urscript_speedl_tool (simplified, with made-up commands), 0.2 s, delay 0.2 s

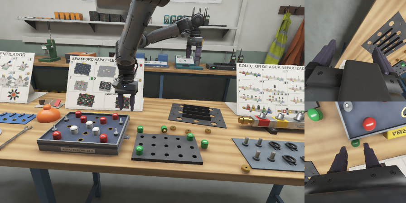R -105 322 702, 0 100 0, -99 0 13, 41. L 255 128 1056, 0 100 0, 30 0 -95, 94. Base. Camera 399, 2 38 93, 100 -4 0

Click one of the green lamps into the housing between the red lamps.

right: speedl(in_tool([0.001, -0.001, 0.006, 0.00, 0.00, 0.00]), a=5)
right: rq_move(143)
left: speedl(in_tool([0.000, 0.000, 0.000, 0.00, 0.00, 0.00]), a=5)
left: rq_move(0)
set_base([0.000, 0.000, 0.00])
